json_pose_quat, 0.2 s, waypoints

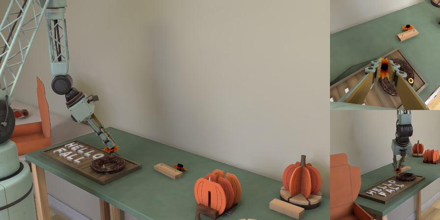R 589 71 115, 42 -35 -84, -64 -76 0, 24. Camera -455 -1296 760, 69 67 -28, 69 -73 -3
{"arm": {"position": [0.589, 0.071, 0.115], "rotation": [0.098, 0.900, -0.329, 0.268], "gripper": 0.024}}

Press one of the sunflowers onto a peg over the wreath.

{"arm": {"position": [0.589, 0.071, 0.112], "gripper": 0.013}}
